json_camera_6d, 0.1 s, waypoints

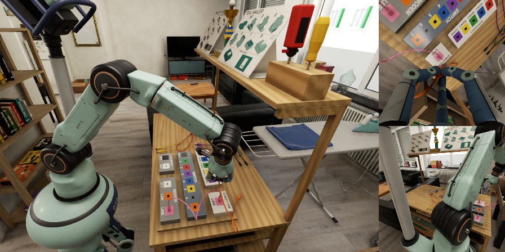R 113 203 702, 2 65 76, 89 -36 29, 6, tips 0 -12 145, 6 4 144, -11 7 145. Base. Camera 1580, 0 -87 -50
{"arm": {"position": [0.113, 0.203, 0.702], "rotation": [-0.457, -0.668, 0.587, 0.889, -0.357, 0.286], "gripper": 0.006, "thumb": [0.000, -0.012, 0.145], "index": [0.006, 0.004, 0.144], "middle": [-0.011, 0.007, 0.145]}, "base": [0.000, 0.000, 0.000]}

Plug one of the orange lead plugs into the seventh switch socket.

{"arm": {"position": [0.043, 0.254, 0.732], "rotation": [-0.602, -0.333, 0.726, 0.799, -0.253, 0.546], "gripper": 0.000, "thumb": [-0.001, 0.003, 0.136], "index": [0.002, 0.001, 0.141], "middle": [0.006, -0.009, 0.131]}, "base": [0.000, 0.000, 0.000]}
